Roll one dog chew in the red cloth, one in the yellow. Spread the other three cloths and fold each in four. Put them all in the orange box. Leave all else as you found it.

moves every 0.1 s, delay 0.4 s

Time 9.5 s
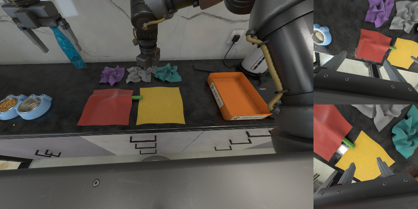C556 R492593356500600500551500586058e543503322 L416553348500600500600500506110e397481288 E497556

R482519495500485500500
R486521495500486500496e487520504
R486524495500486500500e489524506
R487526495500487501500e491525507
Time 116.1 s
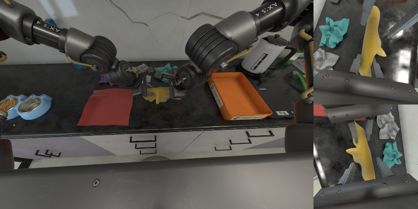C556 R516596339472584547496450586062e585509327 L498606344549583526505527404028e412513319 E497556

L500499498479500498500e503508504
R500500500 L500499498479501499500
L500500498479500499500
L500500498479500499500
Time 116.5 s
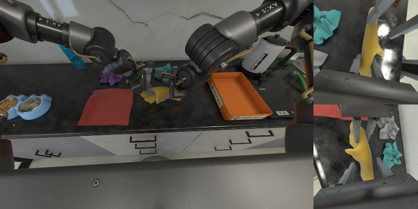C556 R516596339472584547496450586062e584509327 L498606343550586503506500400028e411516320 E497556

L500500498478500498500
L500499498478500498500
L501499498478500499500
L501499498479500499500
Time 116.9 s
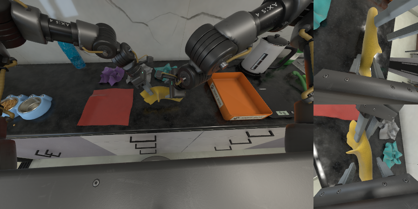C556 R516596339472584547496450586062e584509327 L498606343551583479505472404028e413520322 E497556

L501498498479501499500
L500499498479500499500
L500499498480500499500
L500499498480500498500
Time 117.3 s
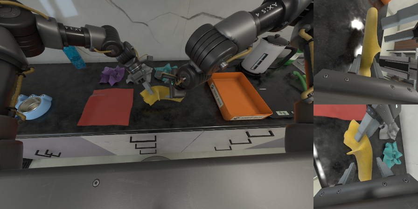C556 R516596339472584547496450586062e585509327 L498605342553572455505445417028e418528326 E497556

L500498498481500498500
L500499498481500499500
L500499499482500499500
L501499499483501499500
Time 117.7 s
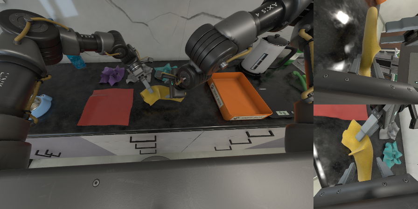C556 R516596339472584547496450586062e585509327 L498605342554557437503424435028e424536328 E497556

L500499499484500499500
L500499499485500499500
L500499499486500499500
L500499499487500499500
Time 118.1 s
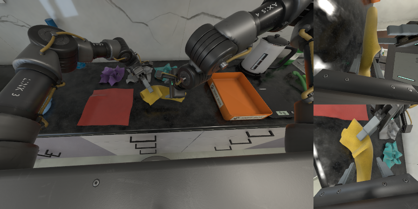C556 R516596339472584547496450586062e584509327 L498604341554539425502411455028e430544330 E497556

L500499499488500499500
L500499499489500499500
hold
hold
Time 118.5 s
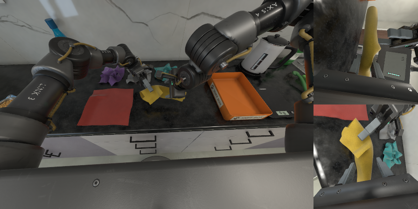C556 R516596339472584547496450586062e585509327 L498604341554523419501404473028e435552330 E497556

hold
hold
hold
hold
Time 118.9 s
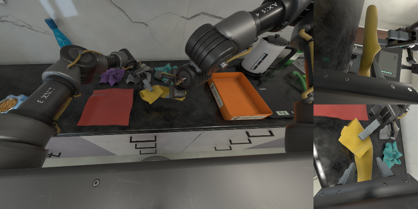C556 R516596339472584547496450586062e584509327 L498604341555515418501401483028e437556330 E497556

hold
L500499500
hold
R500500500496501501500
R500501499491503501500
R500501499487505501500
R500501499486506500500e508499498
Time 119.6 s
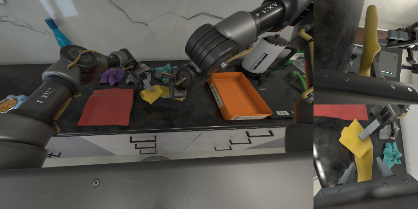C556 R516596339472584547496450586062e585509327 L498604341555515418501402482028e437556330 E497556

R500501500487505500500
R499502500489504500500
R499504500493503500500
R499507501496501500500
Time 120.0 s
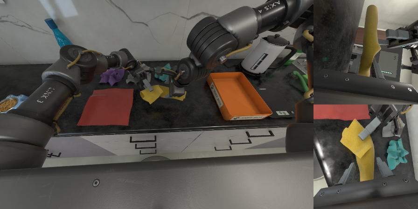C556 R516597339474589536501463593062e588510327 L498604341555515418501402483028e437556330 E497556

R498511502498500500500
R497514504498500500500
R495516505
R495516505499500500497
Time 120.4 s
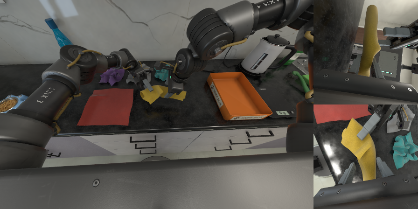C556 R516598339475593527505473596062e589511327 L498604341555515418501402483028e437556330 E497556

R496515504
R497512503
R498507502
R499503501500500500500
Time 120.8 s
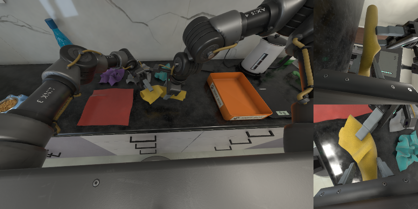C556 R514604341475594525505476597059e588516330 L498604341555515418501402482028e437556330 E497556

hold
hold
hold
R500499500500500500496
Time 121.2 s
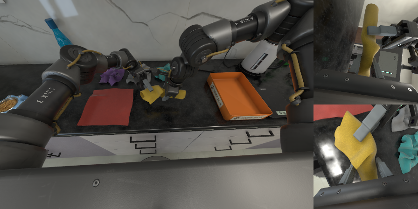C556 R513608342475594525505476597059e587519331 L498604341555515418501402483028e437556330 E497556

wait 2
R500500499500500500496
hold
R500500499500500500496
R500500500
R500500500500500500497
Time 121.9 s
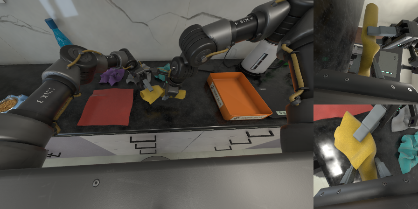C556 R513608342475594525505476597051e587519331 L498604341555515418501402483028e437556330 E497556

hold
hold
R500500500500500500496
hold
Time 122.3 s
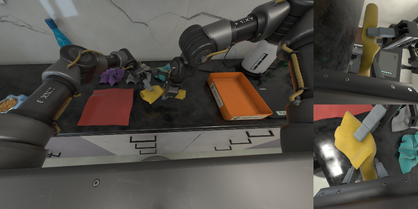C556 R513608342475594525505476597044e587519331 L498604341555515418501402483028e437556330 E497556

R500500500500500500496
hold
R500500499500500500496
hold
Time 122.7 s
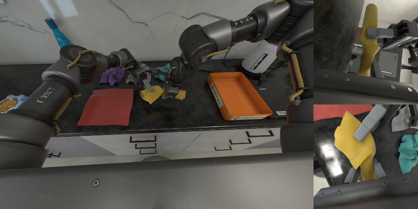C556 R513608342475594525505476597040e587519331 L498604341555515418501402483028e437556330 E497556

R500500499500500500496
hold
R500500500500500500496
hold
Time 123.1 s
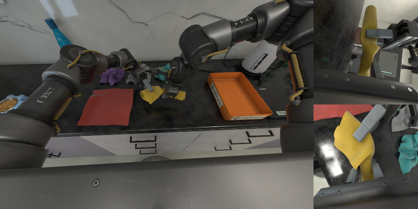C556 R514608342475594525505476597032e587519331 L498604341554515417501402483028e437556330 E497556

hold
hold
R500499499500499500496 L500500500499500500514
L500500500499500500526
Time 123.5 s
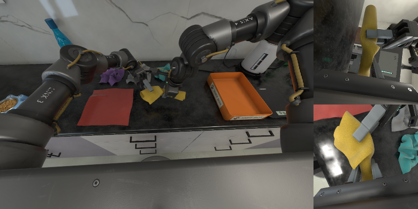C556 R514608342475594525506476597028e587519331 L498604341554515417501402482028e437556330 E497556

R500500499500500500505
R500500500
hold
L499500500
L496499502
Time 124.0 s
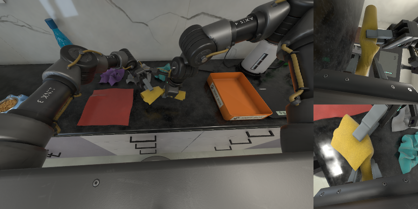C556 R514608342475594524505476597027e587519331 L498604341554515417501401483053e437556330 E497556

L492498505501500500500
L486496506504500500503
L480494505506500500500
L476492502508500501500
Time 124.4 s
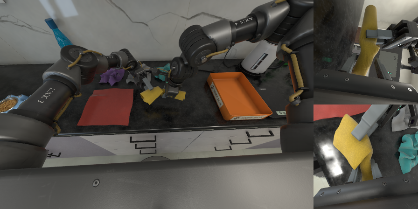C556 R514608342475594525505476597027e587519331 L498604341554515417501401483054e437556330 E497556

L476491500509500501500
L484494499
hold
L499500500
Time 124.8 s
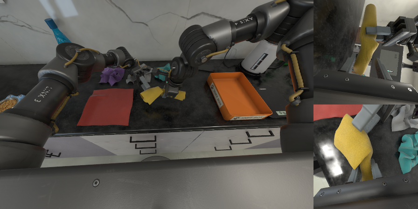C556 R514608342475594525505476597027e587519331 L492602343555519418501402478057e432551330 E497556

hold
hold
hold
hold
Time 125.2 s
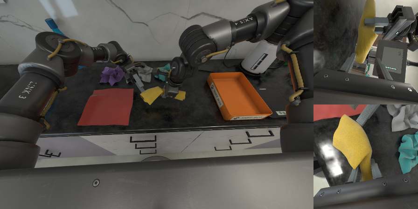C556 R514608342475594525505476597027e587519331 L487600343554525420502404471057e428547330 E497556

hold
hold
hold
hold
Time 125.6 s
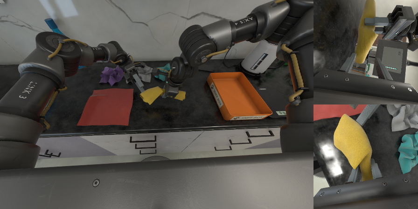C556 R514608342475594525505476597027e587519331 L486600343554525420502404471057e428547330 E497556

hold
R503498500500498500500 L498497499504501500500
R507497501500497499500 L496495499508501501500
R510496502500496499500 L495492499512502501500
R511495501500496499500 L494491498513502501503
R512495502500495499500e515496495 L493490499514503501500
R513495502500495499500e516495494 L493489499514503502505
R514495503500494499500e517496494 L493489499514503502500
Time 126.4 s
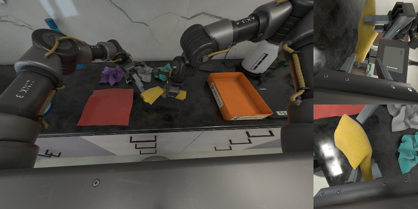C556 R515607342475594524503476597027e589519330 L486599342553530421502406465057e426541329 E497556

R515495502500494499500e518498494 L492490498515503503500
R516495503500494499500e519498493 L491491498515504503500
R517495502500493499500 L491492498515504504504
R518495503500493499500 L492494498514503504500
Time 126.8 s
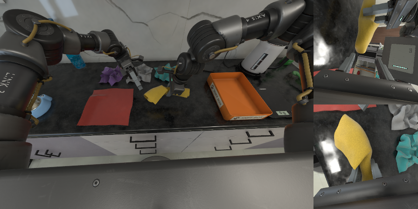C556 R520605343475594522496476597027e595518328 L483595342550546426502414448062e422530327 E497556

R520496503500492499500 L492496498513503505503
R523497504500491499500 L491499498512502505500
R527497504500490499500 L490500498512502506503
R532498504500488498500 L489502497512501506500
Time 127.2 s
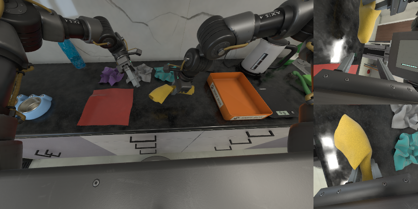C556 R526604344474594520487476596027e603517326 L480592341544562435502427432066e419518323 E497556

R537498504500486498500 L488503497513501507504
R542498504500484498500e534502479 L487505497513501507500e492487491
R546497505500483499500e535502476 L487506498513501507504e490491493
R549497505500482499500e533503475 L487507497513501507500e488495494
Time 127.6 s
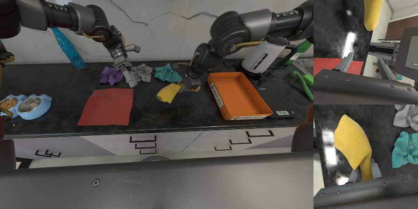C556 R536602346473595517474476594027e613519321 L476592341537575445505439421072e417509319 E497556

R551497505500481499500e531504476 L486508497513501507505e488495493
R552498505500480499500e527504477 L486509497513501507500e488498495
R551497506501479499500e522503479 L487508498512501507504e489500496
R551499506500479499500e518502482 L488509498511501507500e492500497
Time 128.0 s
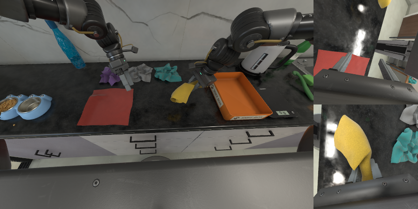C556 R552602348472595511454477586027e627520312 L471594340530586459509455411080e413505316 E497556

R549498506500480500500e513500485 L489510498511501507503
R546498505500481500500 L490511498510501506500
R544499504501481500500 L491511498509501506503
R539499504501482500500 L493511498507501505500
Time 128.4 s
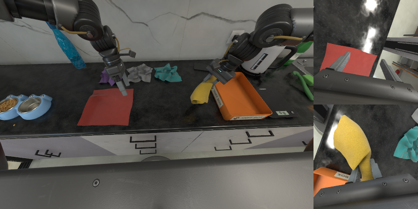C556 R572601350471596503433477570027e636522304 L466597339520594474511471405089e409505314 E497556

R534500504500483500500 L495510499506502504500
R530500504500485500500 L497512500505502503500
R526502503501485501500 L498513500504502503504e503507506
R525504503501485501500 L499515500503501503500
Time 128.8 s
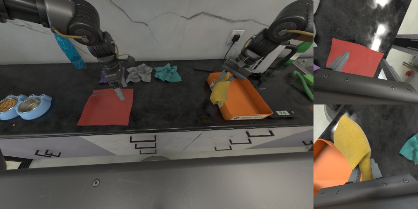C556 R590600352470595496417476551027e639521300 L462601338512598486512485402095e408503313 E497556

R524507502500485500500 L499515500503502503500
R523509502500486500500 L499517500503502503500
R522509502500486500500 L499518500503502503504
R520510503500486501500 L499518500503502502500e502515508
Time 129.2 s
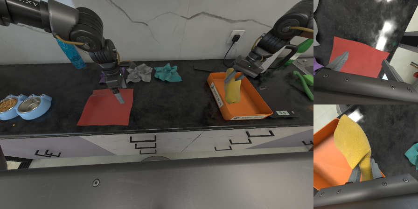C556 R602601353470595490409475533027e638521301 L461606338507599492510492401099e410506315 E497556

R519510502500487501500 L499517500503502502500e498519508
R517510502500489501500 L498516500
R515509502501490500500 L499515500502501502500
R513507501501491500500 L500512500502501502500
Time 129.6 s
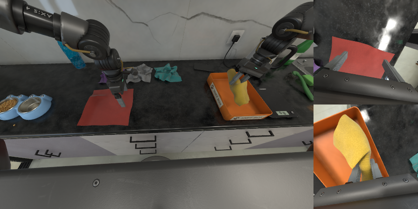C556 R611604354472595485404474515027e635521305 L461613338503600496508496400103e412510318 E497556

R511506500500493500500 L500509499502502501503
R507503500500496501500 L500506499
R502501500500498500500
hold
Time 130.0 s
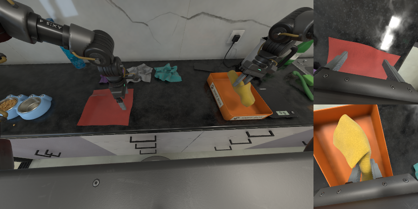C556 R618608355474595481404473500027e632522308 L461619338501600499506499400103e413515320 E497556

L499499500500500500503
R500499500 L500499500500500500503
hold
L500500500
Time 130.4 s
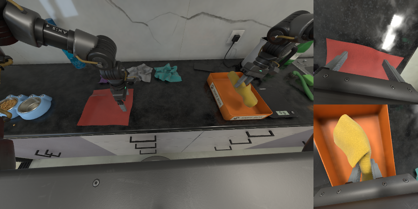C556 R620610355474594480404473495027e631522309 L461621338501600500504500400103e412516321 E497556

hold
hold
R500505499500500501500
R500511499499500502500
R501517499499500503500e504517502
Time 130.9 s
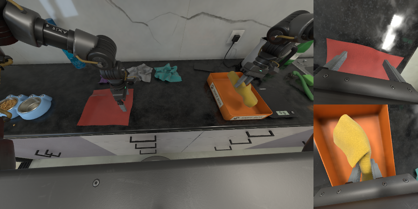C556 R620610355474595480404473495027e631522309 L461621338501600500504500400106e412516321 E497556

R500520499500499504500e504520503
R500520499500499504500
R501519499500499503500
R501515499500500502500
R501512499500500502500
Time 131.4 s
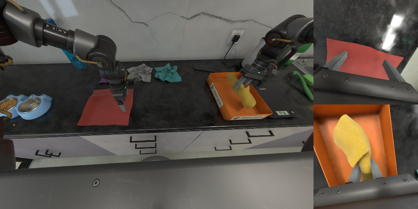C556 R620614355472594479405470495027e632528310 L461621338501600500504500400106e412516321 E497556

R503508500500500500500e502511501
R507506500
R511504500500499497500
R515503500500499495500
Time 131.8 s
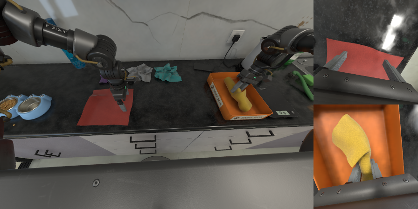C556 R620621355468592478406466494027e632532311 L461621338501600500504500400106e412516321 E497556

R518503501501499494500
R520502501501499493500
R519502501501499493500
R517502501500499493500
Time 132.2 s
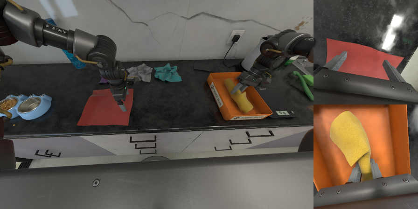C556 R623624355470593478406468493027e632535312 L460621338501600500504500400106e412516321 E497556

R514502500500500493500
R513502500501500492500
R511502500501500491500
R511503501501499491500
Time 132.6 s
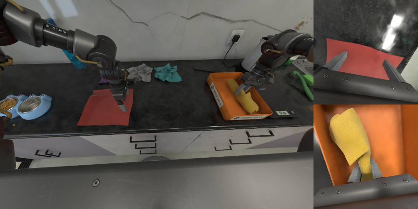C556 R631625355479595479403476492027e631535313 L461621338501600500504500400106e412516321 E497556

R509503501501500492500
R508504501501500493500
R505504500500500495500
hold
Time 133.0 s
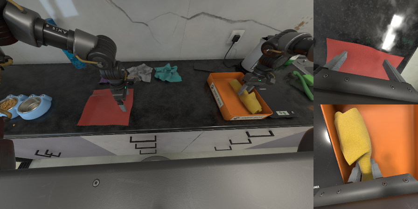C556 R636626356489597480401487492027e631534313 L461621338501600500504500400106e413516321 E497556

hold
hold
hold
R502504499500500500513
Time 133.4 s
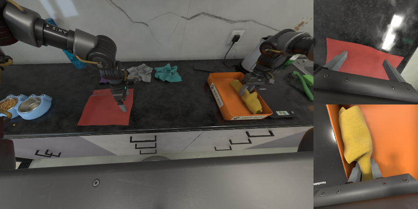C556 R638626356496598480401494491027e631533313 L461621338501600500504500400106e413516321 E497556

R503504499
hold
R502500499500500499500
R500493500501501499500
R499484501502501499500
R498479501
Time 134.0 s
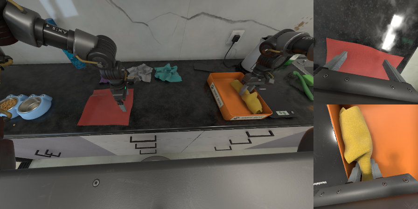C556 R638626356496598480401494491034e631534313 L461621338501600500504500400106e413516321 E497556

R498474502502501500500
R498473503502502500500
R498473502503502499500
R497475501503502499500
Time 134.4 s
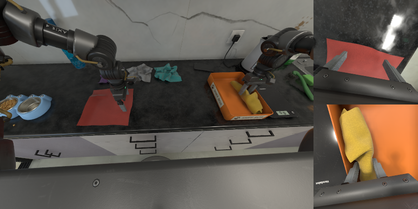C556 R638623356497598482400495492040e632530311 L461621338501600500504500400106e412516321 E497556

R496476499503504499500
R493477499503507499500
R490479497503512498500
R486479496504516497500
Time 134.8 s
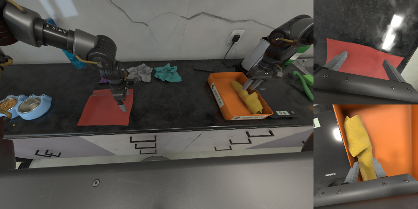C556 R638613357497599485400497494040e633524308 L461621338501600500504500400106e412516321 E497556

R483479494504519497500
R481479494505520498500e509489484
R481480494504519498500e506487485
R483482494504518499500e504486487
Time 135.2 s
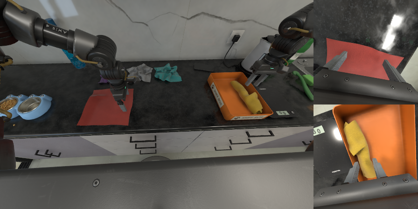C556 R634604356498599490400499506040e636520303 L461621338501600500504500400106e412516321 E497556

R485486495503516499500e503489489
R488489496503514499500
R493493498
hold
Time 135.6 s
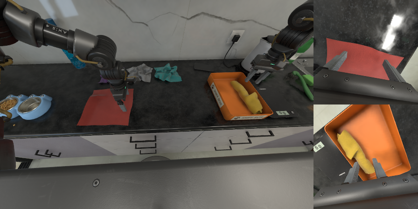C556 R628596354500600497405501531040e639516297 L461621338501600500504500400106e412516321 E497556

hold
hold
L500504500
L500508500500499501500
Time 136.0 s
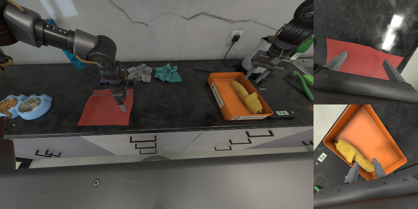C556 R624592353501600500411501545040e640514295 L461621338501600500504500400106e412516321 E497556

L500512499
L500513499
L501513499
L501510500
